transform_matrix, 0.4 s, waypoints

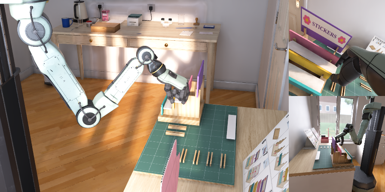R 601 197 127, 6 15 -99, 99 -16 4, 16, tips 21 32 149, 21 80 150, 9 54 76, -13 52 68. Base. Camera 594 -1201 793, -9 90 -42, 100 9 -2
matrix: 0.156 0.986 0.063 0.601 0.975 -0.164 0.149 0.197 0.157 0.038 -0.987 0.127; gripper: 0.016; thumb: 0.021 0.032 0.149; index: 0.021 0.080 0.150; middle: 0.009 0.054 0.076; ring: -0.013 0.052 0.068
base: 0.000 0.000 0.000

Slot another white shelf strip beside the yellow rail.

matrix: 0.163 0.985 0.058 0.601 0.981 -0.169 0.098 0.198 0.107 0.041 -0.993 0.125; gripper: 0.001; thumb: 0.025 0.060 0.139; index: 0.025 0.052 0.140
